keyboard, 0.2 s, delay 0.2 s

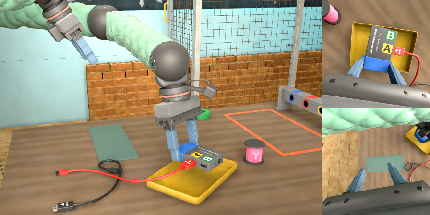R -191 167 938, 46 86 22, 43 0 -90, 61. L 54 353 757, 17 97 -15, -66 0 -75, 60. Camera 403, 0 31 95, 100 0 0

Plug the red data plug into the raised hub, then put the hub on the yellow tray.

L> f12 w1 x10
